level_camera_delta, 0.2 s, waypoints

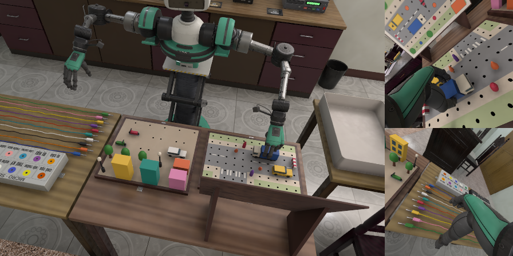R -491 767 995, 0 100 -1, -37 -1 -93, 96, tips 15 -12 123, 21 106 124, 4 106 125, -13 107 122, -28 104 102. L 395 923 729, 1 100 -1, 18 0 98, 38, tips 15 -20 124, 24 -73 125, 6 -73 125, -10 -43 56, -22 -42 50. Base. Camera 1790, 4 73 68, 100 -5 0

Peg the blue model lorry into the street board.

R501500500t500500500i500500500r500500500l500500500 L501506501500500500485t503473492i499514497m500513496r500501500l501501500 B500500500
